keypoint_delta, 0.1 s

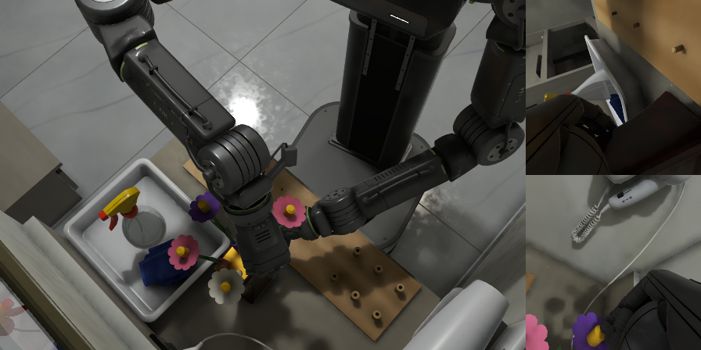R -41 812 205, -10 99 3, 42 7 -91, 0, tips 17 37 68, 15 40 104, 5 36 63, -8 34 55, -18 32 50. L -82 1081 269, -53 46 -72, 81 0 -59, 51, tips 13 -5 105, 17 -68 105, 3 -69 105, -10 -69 102, -22 -83 88. Base. Camera 1912, -6 92 38, 100 6 0

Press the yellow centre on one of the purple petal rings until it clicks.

R500499497499499502499499502t500500500i500501501m500500499r500500500l500501500 L500500499489500509512500492t502463492i500521496m501512498r500506500l499501500 B500500500
